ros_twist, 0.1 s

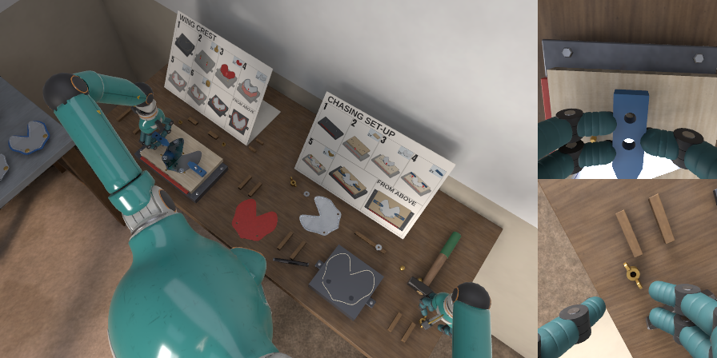R 479 -350 109, 0 0 -100, 11 99 0, 34, tips 0 -26 145, 12 25 146, -12 25 146. L 186 603 70, -1 -2 -100, 97 25 -2, 16, tips 0 18 128, 12 -15 130, -12 -15 130. Base. Camera 32 -259 1266, 26 39 -88, 80 -60 -2

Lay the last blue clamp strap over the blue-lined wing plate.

right_twist: {linear: {x: 0.000, y: 0.000, z: 0.000}, angular: {x: 0.00, y: 0.00, z: 0.00}}
right_gripper: {position: 0.034}
right_thumb: {thumb_x: 0.000, thumb_y: 0.000, thumb_z: 0.000}
right_index: {index_x: 0.000, index_y: 0.000, index_z: 0.000}
right_middle: {middle_x: 0.000, middle_y: 0.000, middle_z: 0.000}
left_twist: {linear: {x: 0.001, y: -0.003, z: -0.020}, angular: {x: -0.06, y: 0.00, z: 0.00}}
left_gripper: {position: 0.001}
left_thumb: {thumb_x: 0.000, thumb_y: 0.000, thumb_z: 0.000}
left_index: {index_x: 0.000, index_y: 0.000, index_z: 0.000}
left_middle: {middle_x: 0.000, middle_y: 0.000, middle_z: 0.000}
cmd_vel: {linear: {x: 0.000, y: 0.000}, angular: {z: 0.00}}
